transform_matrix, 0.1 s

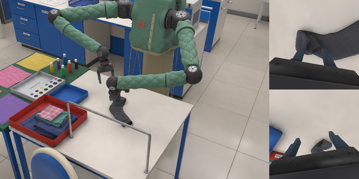R 552 -105 96, 17 24 -96, -82 57 0, 91. L 665 59 45, -37 -6 -93, 91 15 -38, 49. Base. Camera 2056 918 1242, -74 -39 -56, -49 87 4
right matrix: -0.549 -0.819 0.167 0.552 -0.782 0.574 0.242 -0.105 -0.294 0.002 -0.956 0.096; gripper: 0.091
left matrix: -0.163 0.914 -0.371 0.665 0.987 0.152 -0.060 0.059 0.001 -0.376 -0.927 0.045; gripper: 0.049
base: 0.000 0.000 0.000

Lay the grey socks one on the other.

right matrix: -0.549 -0.819 0.167 0.551 -0.782 0.574 0.243 -0.104 -0.295 0.003 -0.956 0.096
left matrix: -0.163 0.954 -0.253 0.663 0.987 0.158 -0.042 0.059 0.000 -0.256 -0.967 0.054; gripper: 0.055
